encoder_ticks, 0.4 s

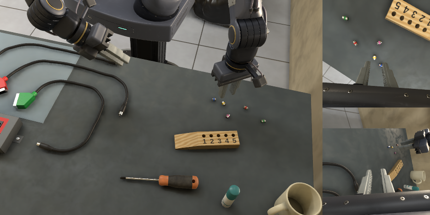R joints -20 55 20 78 17 51 20, 429 208 154, -28 68 -67, 5 71 70, 19. L joints 32 18 -12 100 -15 50 11, 343 498 74, -1 -1 -100, 72 -70 0, 26. Torso joints 466. Camera 924 528 779, -52 -21 -83, -41 91 3
1817,2677,2276,2930,2244,2632,2281,19,2412,2249,1914,3188,1883,2616,2176,26,466

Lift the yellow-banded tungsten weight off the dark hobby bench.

1859,2747,2339,2916,2298,2588,2208,19,2426,2288,1901,3178,1900,2579,2210,26,466
